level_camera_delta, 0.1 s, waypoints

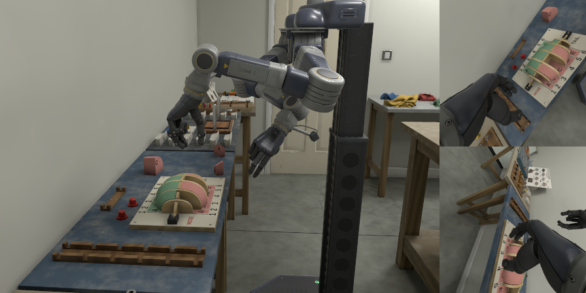R 119 425 1222, -45 87 21, -42 0 -91, 53, tips 15 13 124, 24 80 126, 6 81 125, -10 40 66, -21 39 59. L -80 292 1072, 23 97 -10, 88 -25 -41, 40, tips 15 -19 125, 24 -74 126, 6 -74 126, -10 -40 66, -21 -39 60. Base. Camera 553, 0 27 96, 100 1 0

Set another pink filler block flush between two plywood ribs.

R497502504499501498499t500501500i500499500m501499500r500500500l501500499 L497501500500501500499t500500500i500500500r500500499l500500499 B501500500
